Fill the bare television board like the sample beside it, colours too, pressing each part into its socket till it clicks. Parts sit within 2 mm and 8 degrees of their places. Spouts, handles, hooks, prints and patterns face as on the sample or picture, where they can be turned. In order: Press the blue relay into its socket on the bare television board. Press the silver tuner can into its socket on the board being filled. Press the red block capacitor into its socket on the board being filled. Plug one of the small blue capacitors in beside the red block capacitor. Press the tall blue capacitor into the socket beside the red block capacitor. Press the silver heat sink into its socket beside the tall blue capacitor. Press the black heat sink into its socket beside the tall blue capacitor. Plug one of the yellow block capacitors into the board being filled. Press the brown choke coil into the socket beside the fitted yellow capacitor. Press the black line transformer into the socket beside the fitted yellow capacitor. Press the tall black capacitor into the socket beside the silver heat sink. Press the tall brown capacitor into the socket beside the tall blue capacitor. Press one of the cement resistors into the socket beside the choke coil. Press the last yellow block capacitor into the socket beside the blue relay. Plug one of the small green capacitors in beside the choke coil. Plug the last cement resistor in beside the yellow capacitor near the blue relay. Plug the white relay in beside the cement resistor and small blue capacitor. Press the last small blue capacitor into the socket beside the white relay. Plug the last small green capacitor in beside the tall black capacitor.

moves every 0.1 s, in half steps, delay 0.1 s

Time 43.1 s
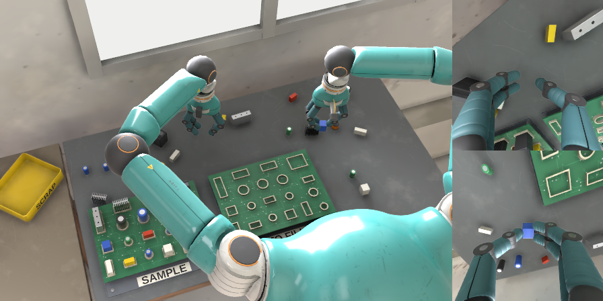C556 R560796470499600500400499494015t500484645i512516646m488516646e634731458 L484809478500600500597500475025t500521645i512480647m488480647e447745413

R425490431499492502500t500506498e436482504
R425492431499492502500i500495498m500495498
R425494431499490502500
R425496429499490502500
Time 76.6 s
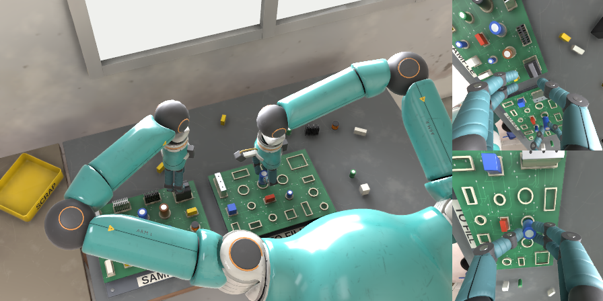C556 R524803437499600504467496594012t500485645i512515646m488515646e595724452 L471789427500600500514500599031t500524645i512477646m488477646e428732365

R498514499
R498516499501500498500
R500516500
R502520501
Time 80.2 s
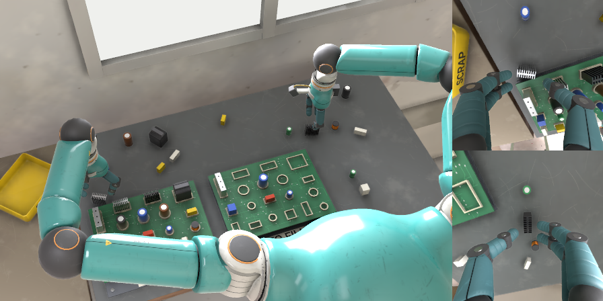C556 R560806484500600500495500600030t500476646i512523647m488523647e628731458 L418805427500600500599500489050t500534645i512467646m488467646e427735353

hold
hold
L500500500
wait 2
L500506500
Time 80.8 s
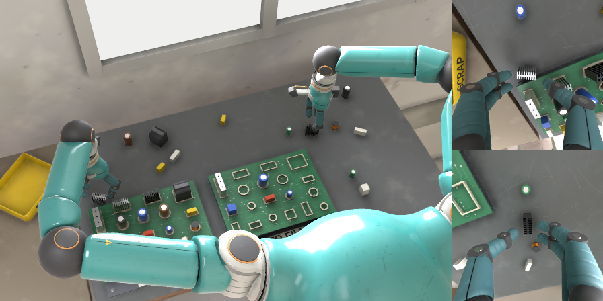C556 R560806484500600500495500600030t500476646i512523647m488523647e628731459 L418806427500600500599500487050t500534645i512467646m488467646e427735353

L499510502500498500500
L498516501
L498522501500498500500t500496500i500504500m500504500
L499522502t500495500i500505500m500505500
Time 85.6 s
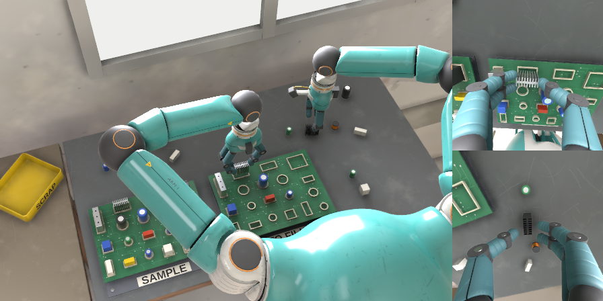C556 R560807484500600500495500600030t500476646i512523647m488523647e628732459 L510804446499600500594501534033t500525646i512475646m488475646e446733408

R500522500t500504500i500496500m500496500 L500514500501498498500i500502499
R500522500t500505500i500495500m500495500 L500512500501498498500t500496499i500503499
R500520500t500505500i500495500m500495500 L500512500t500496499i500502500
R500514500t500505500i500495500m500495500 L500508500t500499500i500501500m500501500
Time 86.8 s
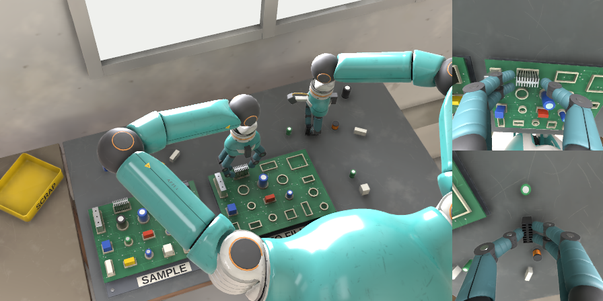C556 R560813483500600500495500600011t500486645i512514646m488514646e628735460 L510805446500600500594500535040t500529646i512472646m488472646e446734408

Rm500479491 L500480500t500488500
Rt500526486 L498488499t500495500
L496496499t500492497i500506498m500506498
L496500499t500496500i500503500m500503500
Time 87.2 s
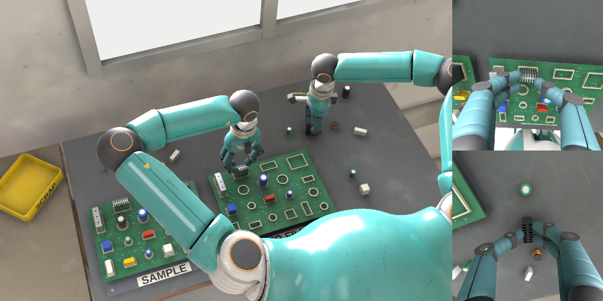C556 R560813483500600500495500600011t500486645i512514646m488514646e628735460 L509803446500600500594500535017t500518645i512483646m488483646e445733407

L496500499t500493498i500504499m500504499
L496500499t500486494i500511496m500511496
L494500498t500498500i500501500m500501500
L494500498t500494498i500505499m500505499
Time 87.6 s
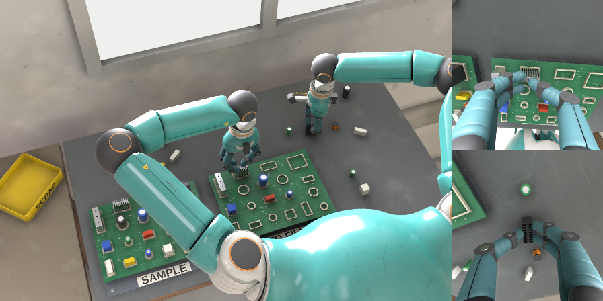C556 R560813483500600500495500600011t500486645i512514646m488514646e628735460 L508803446500600500594500535000t500507642i512491644m488490644e445733406

L494500498t500508504i500495503m500496503
L497500497
L497500497
L496500499t500503501
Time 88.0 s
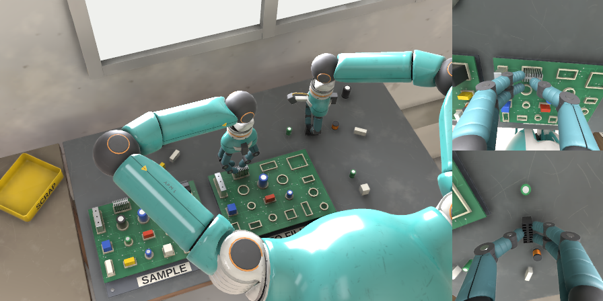C556 R560813483500600500495500600011t500486645i512514646m488514646e628735460 L507803445500600500594500535010t500514645i512487647m488487647e444733406

L494500498m500499500
L496504499
L498508499
L498516499
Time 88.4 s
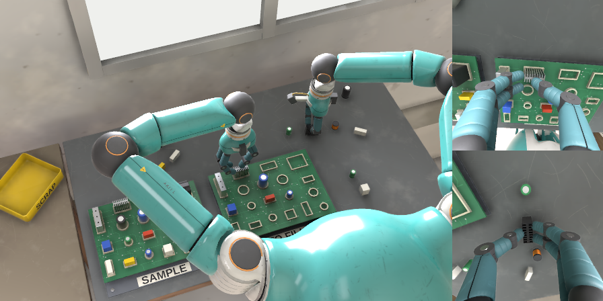C556 R560813483500600500495500600011t500486645i512514646m488514646e628735460 L506803445500600500594500535011t500515645i512486647m488486647e444734405

L500522500
L498528499e503506505
L496534499
L492534498t500505503
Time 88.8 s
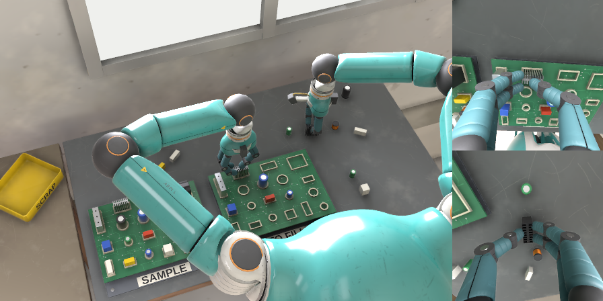C556 R560813483500600500495500600011t500486645i512514646m488514646e628735460 L507805445501600501594498535007t500510642i512486647m488486647e444734405

Lt500507504
Lt500508505
Lt500509505
Lt500510506
hold
R497500503 Lt500511507
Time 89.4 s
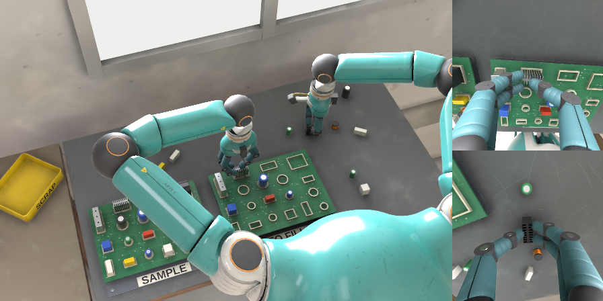C556 R560813483500600500495500600011t500486645i512514646m488514646e628735460 L507805445502600502594497535008t500511643i512486647m488486646e443734405

R496500505 Lt500512507
Lt500513507
R497502503 Lt500514506
Lt500515506
Lt500516506
R499496504 L493524496t500516506
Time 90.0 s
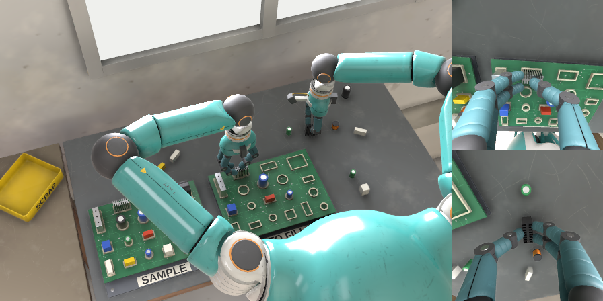C556 R559813483500600500495500600011t500486645i512514646m488514646e627735460 L507804445502600502594497535008t500511644i512486647m488486647e443734405

R499490504 L493504496t500517506
R498482501 L496492499t500524505i500494500m500493500
R495474496500498500500e495478494 L500486500t500523503
R492470491500496500500e493476494 L498480499499492502500t500513500i500495500
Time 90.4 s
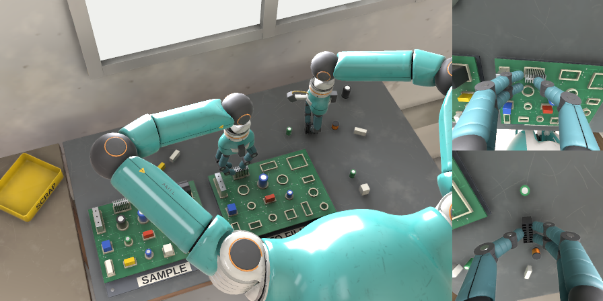C556 R559810484500600500495500600011t500486645i512514646m488514646e627732459 L506803445501600500594499535029t500529650i512483647m488483647e443733405

R489474488500496500500e495486496 L487476500499480502500t500493497
R486480485500496500500 L478478504499472502500t500487497
R484482483500496500500 L471486506500466500500t500488497
R480482482500494500500 L469490505500462500500
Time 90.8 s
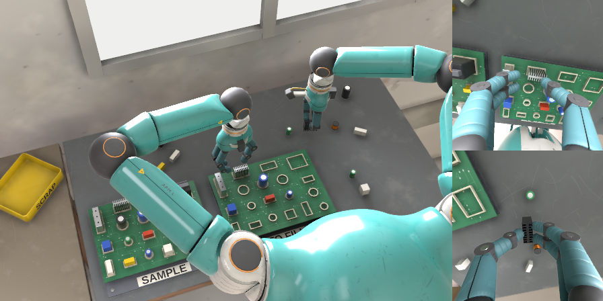C556 R557805481500600501492500600011t500486645i512514646m488514646e626730458 L503798445500600500587500549029t500526647i512480647m488480647e442731401

R481486480500494500500 L467496505500462500500
R481488480500496500500 L467498505500464500500
R481490480500496500500 L465500504500464500500e491494481
R481490480502496501500 L465500504500462500500
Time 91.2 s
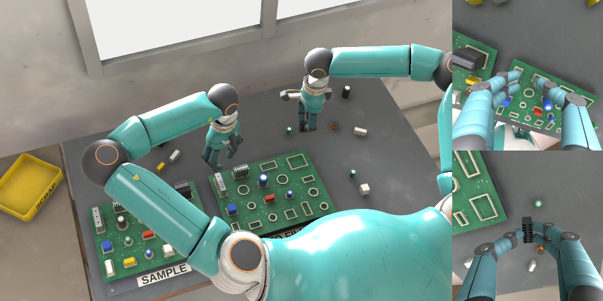C556 R553801477500600501489499599011t500486645i512514646m488514646e623728458 L496797446500600500570500571025t500522646i512480647m488479647e439731397

R479490479502496501500 L467500507500462500500
R479490479500494500500 L467502505499464502500
R479492479500494500500 L467502505499464502500
R479494479500496500500 L467504505500464500500
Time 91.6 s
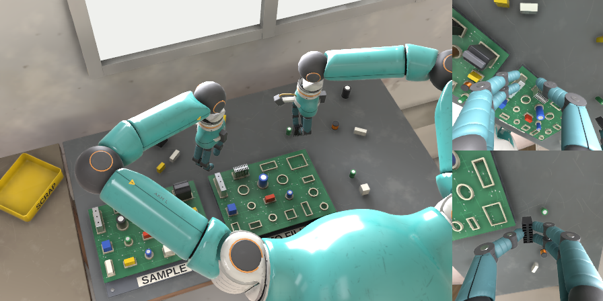C556 R548799472500600501485498599011t500486645i512514646m488514646e620727458 L489797448500600500547500588025t500522646i512480647m488479647e437731393

R479494479500496500500 L467504507500462500500
R479494479500496500500 L467504507500462500500
R479494479500496500500 L467504505502464501500
R477494479500494500500e481488494 L467504505502464501500
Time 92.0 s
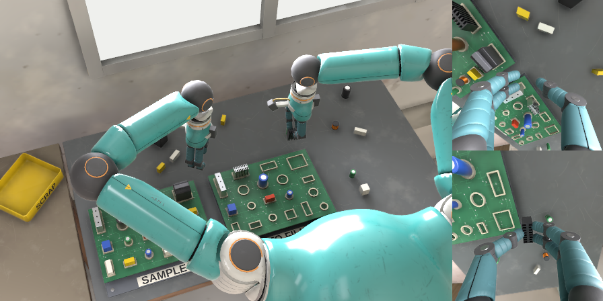C556 R544798468500600502482498598011t500486645i512514646m488514646e617726457 L481798449500600500521500598025t500522646i512480647m488479647e435732389

R477494479502494501500 L467504505500462500500
R479496479502496501500 L465506504500462500500e497496489
R480498477500496500500 L467506505499464502500
R480498477500496500500 L469506507500464500500
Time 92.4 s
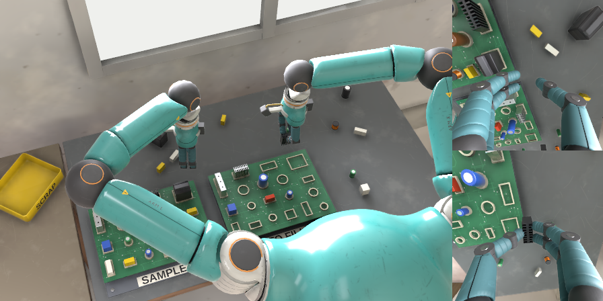C556 R539797463500600503478497598011t500486645i512514646m488514646e612724456 L474799450500600500493500600025t500522646i512480647m488479647e434732387

R479498479500496500500t500525487m500478490 L467508505500464500500
R477500479500494500500 L467508505500464500500
R479502479 L469508505500462500500
R479502479500496500500 L469510505500462500500
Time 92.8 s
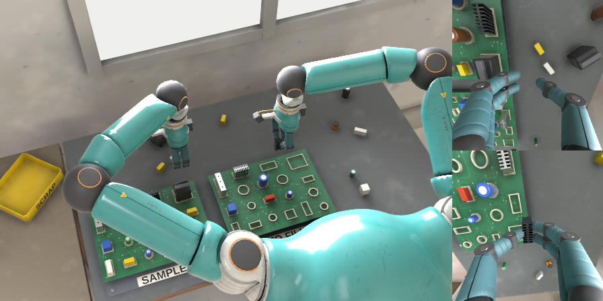C556 R534797458500600503474497597011t500486645i512514646m488514646e608724456 L467801451500600500466500594025t500522646i512480647m488479647e432733384

R479504479501496502500 L467512505500464500500
R479508479502494501500 L469514505500464500500
R481512480500494500500 L471514506499462502500
R484516485500496500500 L474518505499462502500
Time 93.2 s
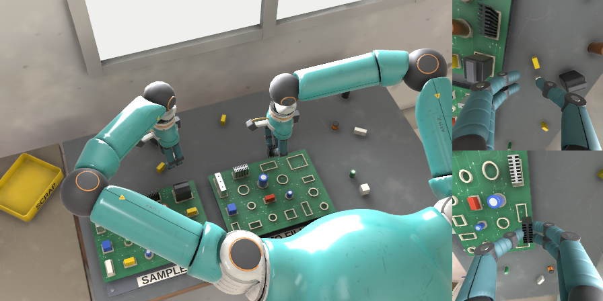C556 R530798454499600504471496596011t500486645i512514646m488514646e603724455 L460803452500600500442500581025t500522646i512480647m488479647e432734383

R489522488500496500500 L478522504500464500500
R492522493500496500500 L485522502500466500500
R497518497500496500500 L494520500500470500500
R500512500 L500514500500480500500
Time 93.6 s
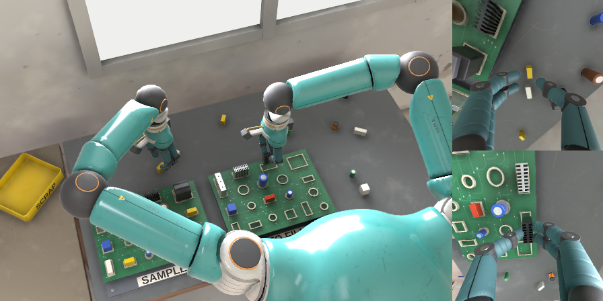C556 R528802451499600503468496595011t500486645i512514646m488514646e601727455 L456808453500600500422500563025t500522646i512480647m488479647e431736383

R500508500 L502508501502490501500
R500504500
L500500500500500500500
hold
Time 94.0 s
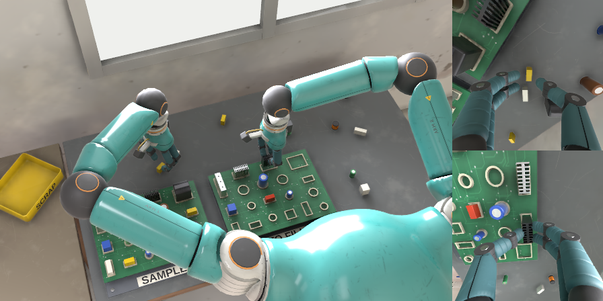C556 R528804451499600504468496595011t500486645i512514646m488514646e601727456 L456809453500600500418500557025t500522646i512480647m488479647e431736383

L500500500
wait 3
R502500499
hold
R501500498
hold
hold
R500502500500498500500 L498504501
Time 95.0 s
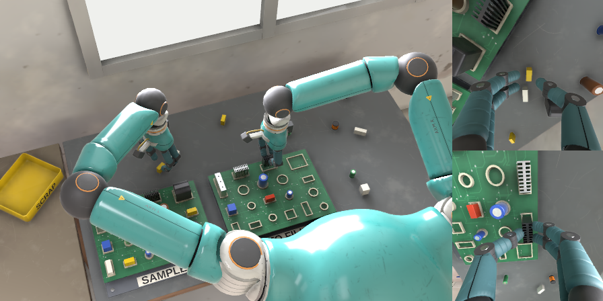C556 R528804451499600504468496595011t500486645i512514646m488514646e601727456 L456809453500600500418500557025t500522646i512480647m488479647e431736383

R500506500 L498510501e503496505
R498512499 L498516501
R498514499 L498518501t500495500i500505500m500504500
R500514500 L498520501i500506500m500505500
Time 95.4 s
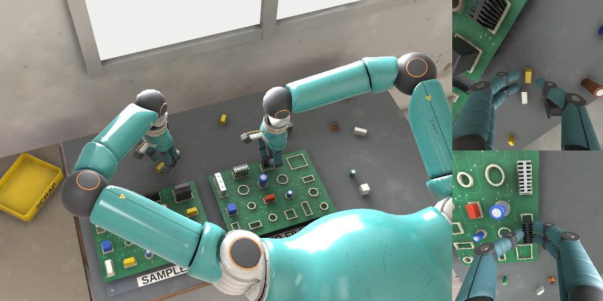C556 R528805451499600504467496594011t500486645i512514646m488514646e601728456 L456812453500600500418500557025t500522646i512480647m488480647e431736384

R500514500 L499518502t500495500i500506500m500505500
R500520500e496506501 L500512500t500495500i500506500m500505500
R500526500e496506501 L500506500t500495500i500506500m500505500
R501530498 L498502499t500495500i500506500m500505500
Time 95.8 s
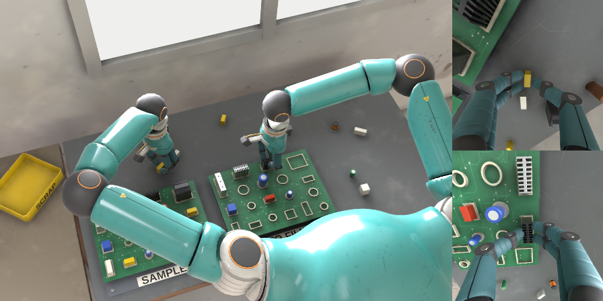C556 R528808451499600504467496594010t500486645i512514646m488514646e600729456 L455815453500600500418500557012t500515646i512487647m488486647e431737385

R501538498t500526486m500479491 Li500506500m500505500
R502538501 Lt500494498i500505498m500504499
L499502502t500483492i500512494m500512495
Lt500474485i500519489m500519490
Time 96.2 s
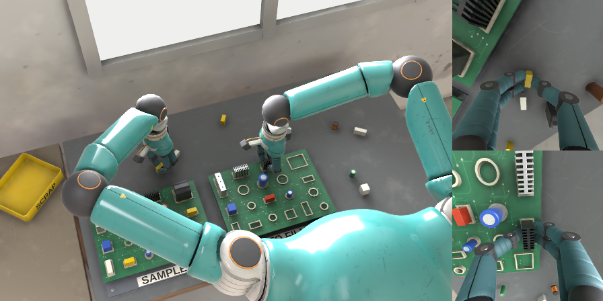C556 R528812451499600504467496594010t500486644i512514646m488514646e600731456 L455815453500600500418500557007t500513646i512490647m488488647e431737384

Lt500472483i500521488m500521489
Rt500520490i500484493m500484493 Li500522488m500522489
R501506498t500507497i500494498m500494498 Lt500473485
R502502499t500499500i500501500m500501500
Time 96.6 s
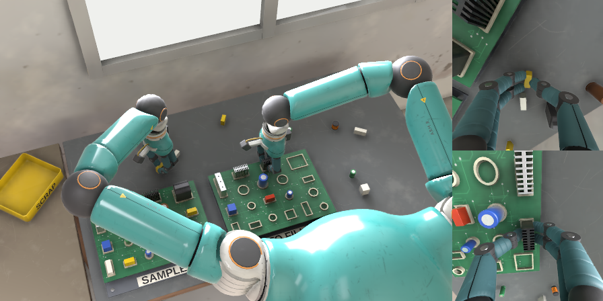C556 R528812451499600504467496594011t500486644i512514646m488514646e600731456 L455815453500600500418500557005t500511645i512490646m488489646e431737385

Rt500498500i500502500m500502500
Rt500497500i500503500m500503500
R500502500
R498496499t500498500
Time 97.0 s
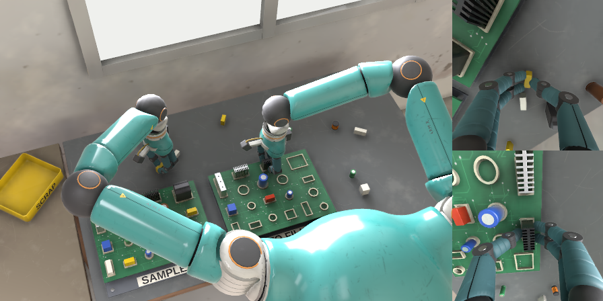C556 R528812451499600504467496594017t500483644i512517646m488517647e600731456 L455815453500600500418500557005t500511645i512490646m488489646e431737385

R498482499t500498500i500501500m500502500
R500468500t500498501i500501500
R502458501t500498501i500501500
R499458502
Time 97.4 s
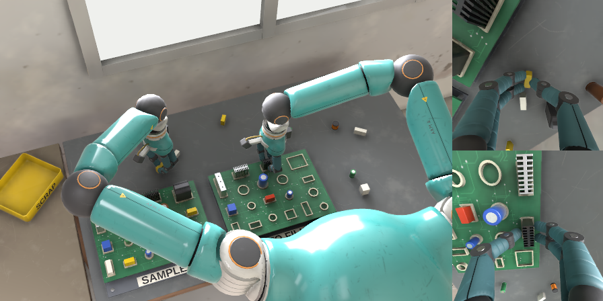C556 R528807451499600504467496594021t500481645i512519646m488519647e601728456 L455815453500600500418500557005t500511645i512490646m488489646e431737385

R497472511498500499500t500499500
R494492521496500499500
R493504523494500498500
R492508519
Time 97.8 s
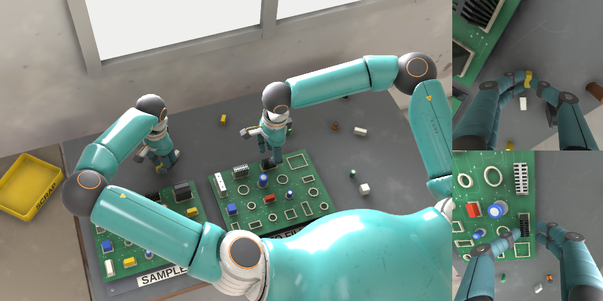C556 R527803454499600502467498594023t500480645i512519646m488520647e600729456 L455815453500600500418500557005t500511645i512490646m488489646e431737384

R495516511498500499500
R499524504e494506500
R500528500
R500536500t500499501
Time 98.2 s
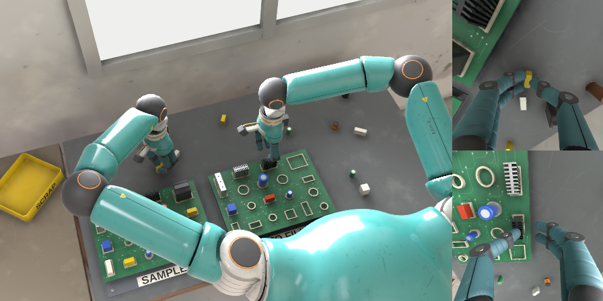C556 R526804455500600500467500594022t500480644i512519646m488520647e599729456 L455815453500600500418500557005t500511645i512490646m488489646e431737385

R501536502t500498502
Rt500497503
Rt500496504
hold
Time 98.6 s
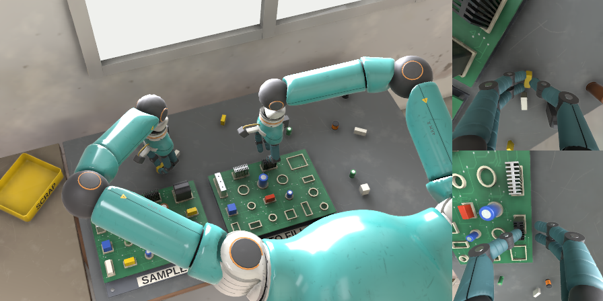C556 R526805455500600499467501594020t500482643i512519646m488520647e599730456 L455815453500600500418500557005t500511645i512490646m488489646e431737385

R500530506t500495505 L499498502
R500514506t500494505 L501484502
R501496504t500492504i500503500m500502500 L506468502
R503482503t500492503 L527456500500504500500
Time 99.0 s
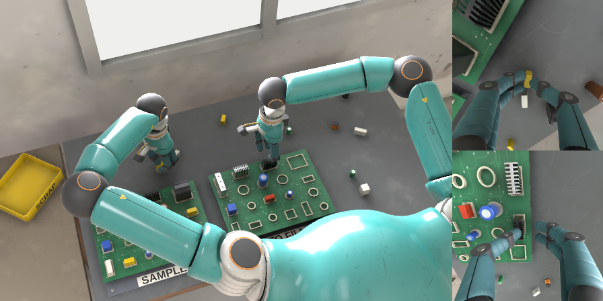C556 R526804456500600499467501594024t500479646i512520646m488520647e599730456 L456812453500600500418500557005t500511645i512490646m488489646e431736384

R509470505504498501500t500493502i500502500 L554448495498510499500
R526466516502490501500t500500499 L578452492498514499500
R544474528500480500500t500503498 L591464490498516499500e517476526
R552486534500474500500t500504498 L597474489498516499500
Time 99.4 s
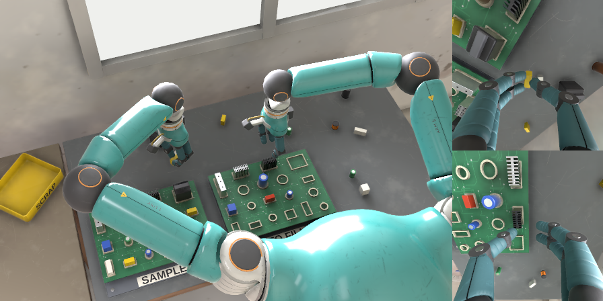C556 R531798459500600500460500592029t500475647i512522646m488521647e605727456 L471802451500600500424500565005t500511645i512490646m488489646e434732387

R556492536500472500500 L602478489499516498500
R557498534500472500500t500501499e553500505 L602482489499516498500
R555500533500472500500 L602484489498516499500
R554502535500472500500 L602488489498516499500
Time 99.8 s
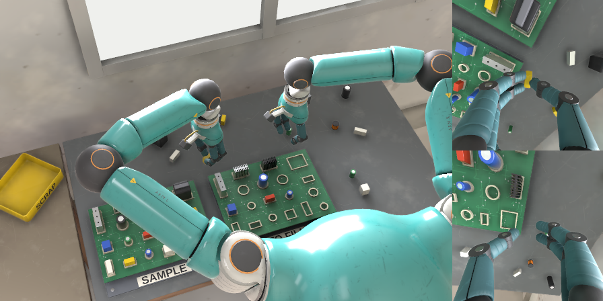C556 R543797467500600500441500581027t500477645i512522646m488521647e617727458 L493797449501600499432501573005t500511645i512490646m488489646e440729397

R554506535500472500500 L601492491499516498500
R556506536501470498500 L601492491499516498500e552482555
R556506536501470498500 L602494489498516499500
R554508535500472500500 L602498489500516500500
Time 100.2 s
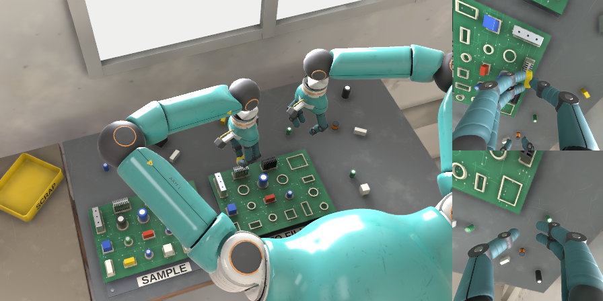C556 R555798474500600500425500566027t500477645i512522646m488521647e628730458 L515796447501600497441503581005t500511645i512490646m488489646e451726410

R554510535500472500500e543508496 L603500489501516498500t500474486i500522489m500523488
R554512535500472500500e542504494 L602504489499516498500
R555514533500470500500 L602508489499516498500
R555518533501470498500 L601516491499514498500
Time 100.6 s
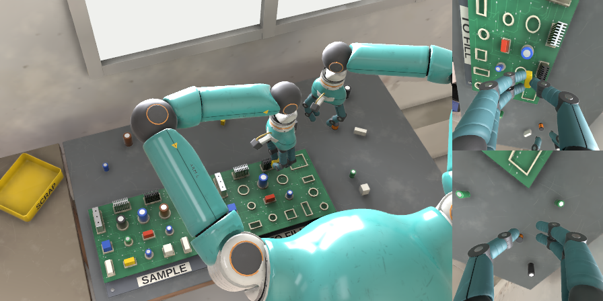C556 R567801482500600500413500549027t500477645i512522646m488521647e637732457 L538796444501600497452503587005t500512645i512490647m488489646e467725422

R551522532501472498500 L594522493498514499500
R543528530500472500500 L571530494498516499500
R535532523500472500500 L545536495501516498500
R519528512500474500500 L520532498501514498500
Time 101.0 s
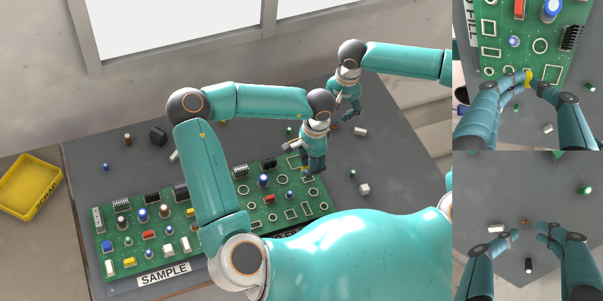C556 R577806488500600499404500529027t500477645i512522646m488521647e643737457 L554803443501600496462504592005t500512645i512491647m488489646e481728430

R505520504502480501500 L504522499499512498500
R500512500502488501500 L500512500
R498506499 L500506500500502500500
R500502500
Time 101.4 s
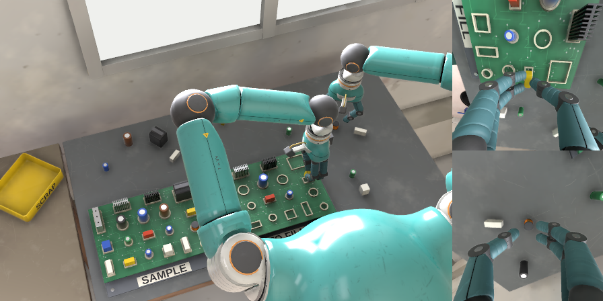C556 R577809489500600500402500519027t500477645i512522646m488521647e644738457 L555806443502600495467505594005t500511645i512490647m488489646e482731431

hold
hold
hold
R500506500 L500502500502494501500
R500510500 L500506500501490502500
